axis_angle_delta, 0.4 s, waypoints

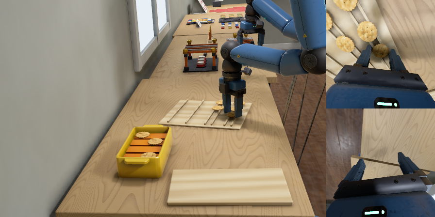R 332 -345 160, 11 -6 -99, 72 70 4, 94. L 275 137 30, -1 0 -100, -82 57 1, 53. Base. Camera -137 1526 568, 42 -84 -33, -90 -42 -7

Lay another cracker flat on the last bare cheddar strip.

left position: 0.0 0.0 -0.2; rotation: -0.44 -0.85 -0.30 0.1; gripper: 4.9
base: 0.0 0.0 0.0
